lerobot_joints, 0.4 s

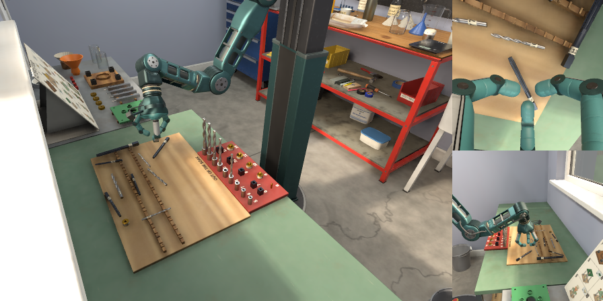R joints -4 25 95 38 -105 109, 528 89 75, 11 -5 -99, -4 -100 5, 23, tips 0 -20 137, 17 10 137, -17 10 137. Torso joints 631. Base. Camera 667 969 657, -35 -72 -60, -91 42 1
{"j1.pos": -4.2, "j2.pos": 24.8, "j3.pos": 94.5, "j4.pos": 37.6, "j5.pos": -104.6, "j6.pos": 108.6, "grip.pos": 15, "thumb_x.pos": 0.0, "thumb_y.pos": -19.5, "thumb_z.pos": 136.5, "index_x.pos": 17.0, "index_y.pos": 9.8, "index_z.pos": 136.6, "middle_x.pos": -17.4, "middle_y.pos": 10.0, "middle_z.pos": 137.0, "t1.pos": 630.6, "forward.pos": 0.0, "left.pos": 0.0, "turn_left.pos": 0.0}

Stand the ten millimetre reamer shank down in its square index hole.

{"j1.pos": -3.6, "j2.pos": 24.2, "j3.pos": 93.7, "j4.pos": 39.9, "j5.pos": -103.6, "j6.pos": 117.2, "grip.pos": 15, "thumb_x.pos": 0.0, "thumb_y.pos": -19.0, "thumb_z.pos": 136.7, "index_x.pos": 17.1, "index_y.pos": 9.5, "index_z.pos": 136.7, "middle_x.pos": -17.2, "middle_y.pos": 10.2, "middle_z.pos": 137.0, "t1.pos": 630.6, "forward.pos": -0.1, "left.pos": 0.0, "turn_left.pos": 0.0}
